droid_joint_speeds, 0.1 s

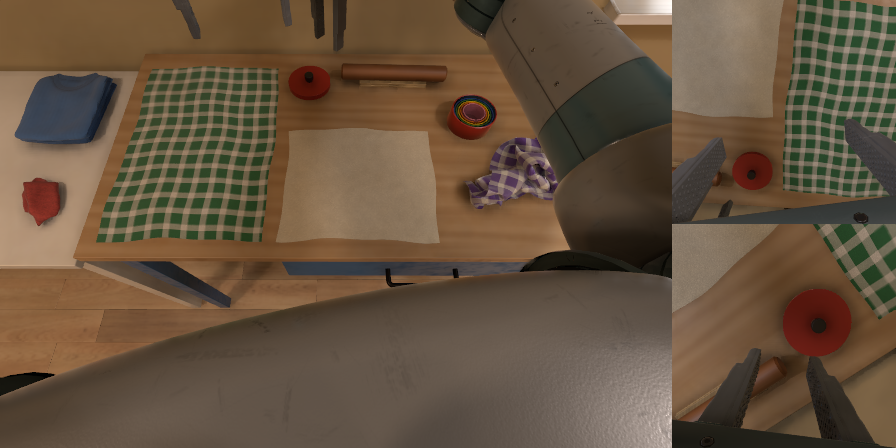R joints 82 15 -76 53 -104 95 -86, 782 -147 988, 0 0 -100, 84 54 0, 50. L joints 96 16 -78 90 -84 104 -105, 609 23 1162, 0 0 -100, 0 100 0, 128. Torso joints 769. Base. Head -13 66. Camera 116 -13 1470, 39 -9 -92, -22 -98 0

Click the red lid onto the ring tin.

[0.07, -0.35, -0.03, -0.57, -0.01, -0.08, -0.20, 0.61, 0.00, 0.00, 0.00, 0.00, 0.00, 0.00, 0.00, 0.00, 0.000, 0.000, 0.000, 0.00, 0.00, 0.00]
